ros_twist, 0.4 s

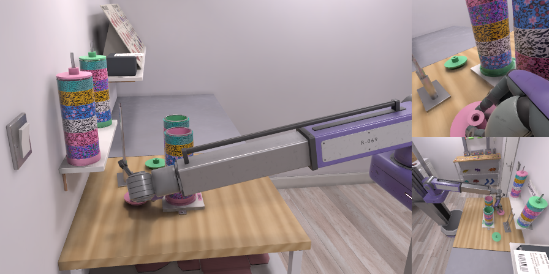R 855 -203 39, 49 -59 -64, -77 -64 0, 2, tips 15 30 122, 16 63 122, 7 32 72, -8 28 65, -17 31 57. Base. Camera 798 882 611, -14 -93 -34, -99 14 0

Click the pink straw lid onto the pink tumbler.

twist: {linear: {x: -0.012, y: 0.050, z: 0.200}, angular: {x: 0.00, y: 0.00, z: 0.00}}
gripper: {position: 0.000}
thumb: {thumb_x: 0.000, thumb_y: 0.000, thumb_z: 0.000}
index: {index_x: 0.000, index_y: 0.000, index_z: 0.000}
middle: {middle_x: 0.000, middle_y: 0.002, middle_z: -0.003}
ring: {ring_x: 0.000, ring_y: 0.002, ring_z: -0.001}
little: {little_x: 0.000, little_y: 0.000, little_z: 0.000}
cmd_vel: {linear: {x: 0.000, y: 0.000}, angular: {z: 0.000}}
